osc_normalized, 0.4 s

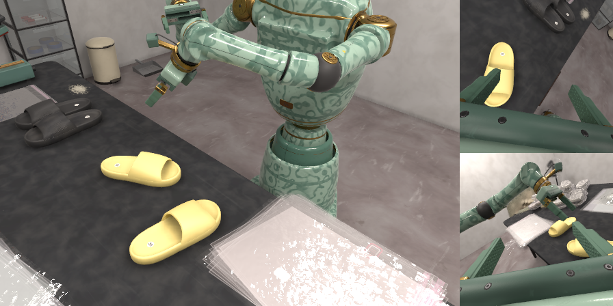R 438 -200 1101, 53 84 -13, 83 -54 -10, 110. L 646 -67 1012, 13 -67 -74, -88 -42 23, 110. Camera 1128 658 1419, -58 -57 -59, -70 71 0

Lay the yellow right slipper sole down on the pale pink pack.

[0.000, 0.000, 0.000, 0.000, 0.000, 0.000, -1.00, 0.147, 0.046, -0.064, 0.272, -0.128, 0.120, -1.00]
